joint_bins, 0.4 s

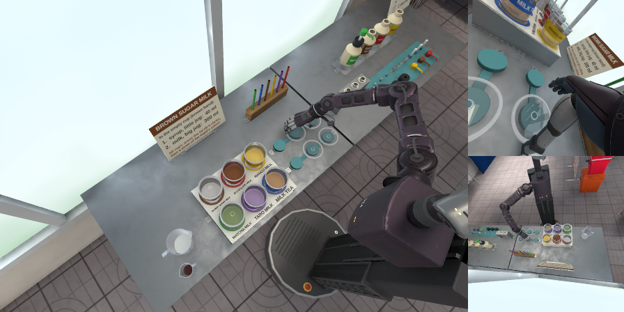R joints 58 71 -95 87 120 -26 -62, 436 -321 67, 0 0 -100, 65 76 0, 81, tips 13 -19 98, 18 98 99, 3 98 100, -11 99 97, -23 96 80. Torso joints 742. Base. Camera 362 353 1186, 20 -32 -93, -82 -57 2

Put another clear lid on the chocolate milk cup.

101 109 143 96 151 128 93 254 128 128 128 128 128 128 128 128 128 128 128 128 128 128 128 128 128 128 128
